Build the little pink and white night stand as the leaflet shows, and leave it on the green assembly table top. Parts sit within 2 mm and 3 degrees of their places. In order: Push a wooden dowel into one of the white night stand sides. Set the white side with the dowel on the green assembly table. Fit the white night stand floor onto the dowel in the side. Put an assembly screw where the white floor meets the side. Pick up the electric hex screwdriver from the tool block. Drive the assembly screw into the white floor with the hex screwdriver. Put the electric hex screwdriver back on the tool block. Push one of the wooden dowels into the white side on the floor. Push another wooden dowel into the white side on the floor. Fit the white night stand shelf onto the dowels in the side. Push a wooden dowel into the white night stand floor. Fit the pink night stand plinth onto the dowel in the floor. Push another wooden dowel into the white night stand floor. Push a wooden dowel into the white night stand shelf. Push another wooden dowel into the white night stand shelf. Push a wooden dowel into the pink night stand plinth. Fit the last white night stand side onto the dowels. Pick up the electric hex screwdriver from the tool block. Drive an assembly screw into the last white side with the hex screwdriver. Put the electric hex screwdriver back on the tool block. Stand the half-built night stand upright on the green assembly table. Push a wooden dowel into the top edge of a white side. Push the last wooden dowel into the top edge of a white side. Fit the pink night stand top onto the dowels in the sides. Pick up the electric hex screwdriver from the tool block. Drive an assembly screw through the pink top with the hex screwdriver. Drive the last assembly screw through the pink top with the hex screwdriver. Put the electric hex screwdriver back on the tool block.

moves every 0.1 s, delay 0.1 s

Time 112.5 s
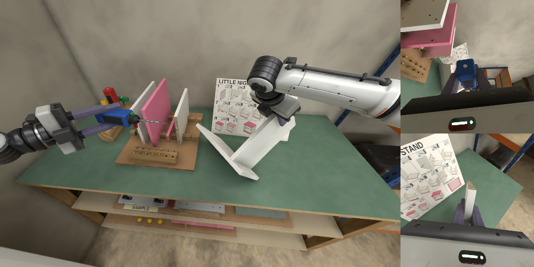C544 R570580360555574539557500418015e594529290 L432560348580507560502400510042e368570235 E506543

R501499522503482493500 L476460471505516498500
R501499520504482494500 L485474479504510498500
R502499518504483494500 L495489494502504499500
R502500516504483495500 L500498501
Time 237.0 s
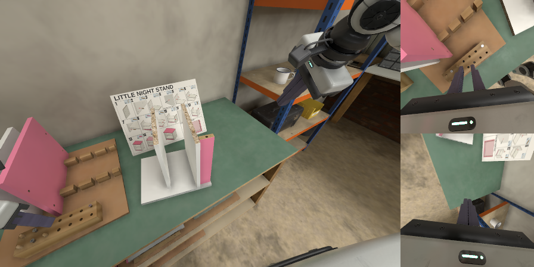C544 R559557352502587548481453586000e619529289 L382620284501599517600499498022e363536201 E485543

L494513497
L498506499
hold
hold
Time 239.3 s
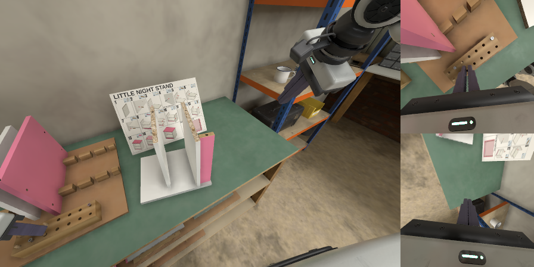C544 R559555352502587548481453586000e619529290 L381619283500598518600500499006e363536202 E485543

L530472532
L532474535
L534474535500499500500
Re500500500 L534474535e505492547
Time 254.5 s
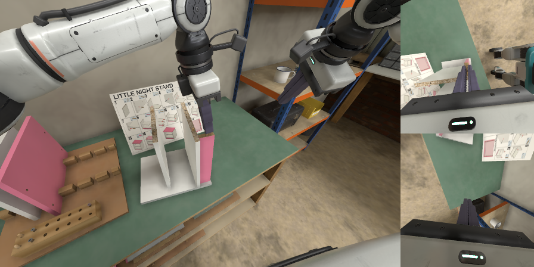C544 R559555352502587548481453586000e619529290 L503568332517598505528500404006e430517288 E485543

L500514500
L500512500
hold
L500511500
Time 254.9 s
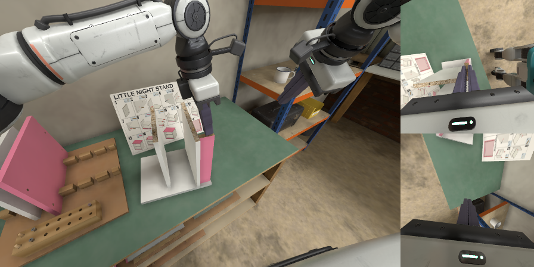C543 R559555352502587549481453586000e619529290 L503569332517598506528501404006e430517288 E485543

hold
L500509500
L500505500
L500501500499500501510
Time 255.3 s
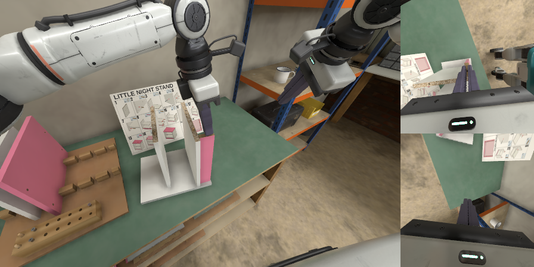C544 R559555352502587549481453586000e619529290 L503569332517598506528501404006e430517288 E485543

L500500499
hold
hold
L500500500
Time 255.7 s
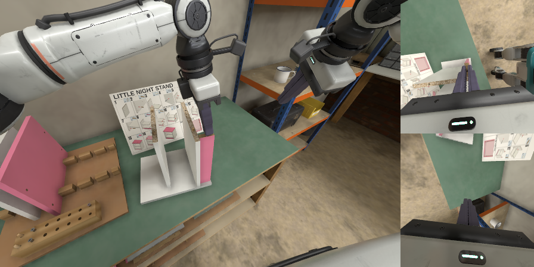C544 R559555352502587548481453586000e619529290 L503569332517598505528500404016e430517287 E485543

hold
L500498500
L500492500
L500486500
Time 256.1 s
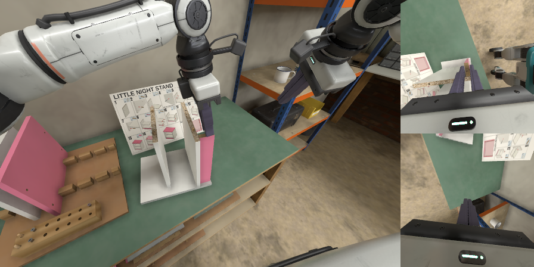C544 R559555352502587548481453586000e619529290 L503568332516599505528500404016e431516287 E485543

L500490500
L500496500
hold
hold
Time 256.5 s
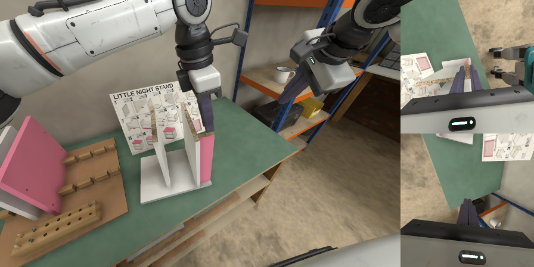C544 R559555352502587548481453586000e619529290 L503565332516599505528500404016e431515287 E485543

L500500500500500500484
hold
hold
hold
L500501500
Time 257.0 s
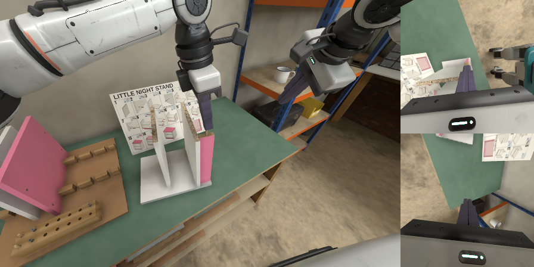C544 R559555352502587548481453586000e619529290 L503565332516599505528500404000e431515287 E485543

L500506500
L500512500
L500515500
L500517500
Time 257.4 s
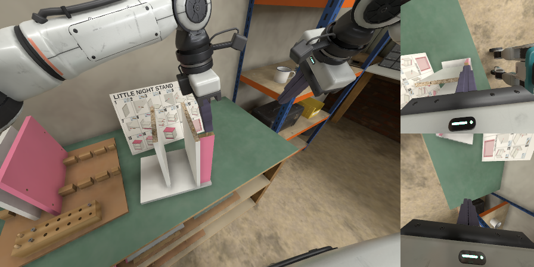C544 R559555352502587549481453586000e619529290 L503567332517598506528501404000e430516288 E485543

L500523500
L500527501
L500530500
L500533500
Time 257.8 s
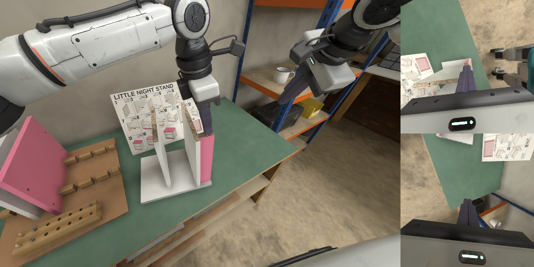C543 R559555352502587549481453586000e619529291 L503570332518598507528502404000e430518289 E485543

L500532500
L500531500497501501500
hold
hold
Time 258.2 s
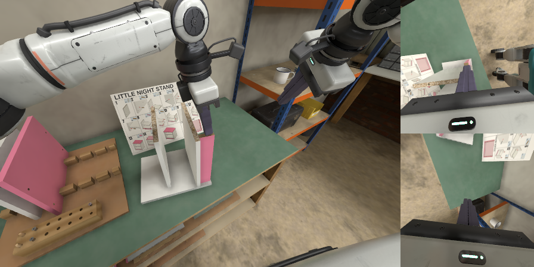C543 R559555352502587549481452586000e619529291 L503570333518598507528502404000e429519289 E485543

L499513501e503501501
L497496501497499502536
L486485500498495501500
L472479498499490500500
